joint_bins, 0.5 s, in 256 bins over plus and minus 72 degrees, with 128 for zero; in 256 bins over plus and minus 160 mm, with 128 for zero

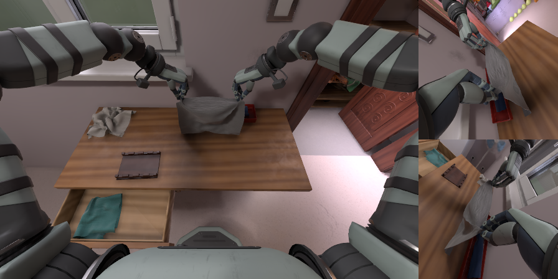R joints 131 27 46 82 25 -44 -81, 565 -109 1040, -1 0 -100, 35 94 -1, 0, tips 13 39 103, 21 46 106, 4 47 106, -11 40 102. L joints 134 25 40 82 17 -44 -76, 566 101 1043, 1 1 -100, -34 94 0, 0, tips 13 -34 106, 18 -45 106, 5 -46 107, -11 -38 102. Torso joints 691. Base. Head 0 55. Camera 128 0 1413, 57 0 -82, 0 -100 0

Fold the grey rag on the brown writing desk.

135 140 127 157 128 144 132 0 128 128 128 128 128 128 128 128 128 128 128 128 136 138 126 156 129 144 130 0 128 128 128 128 128 128 128 128 128 128 128 128 128 128 128 128 128 128
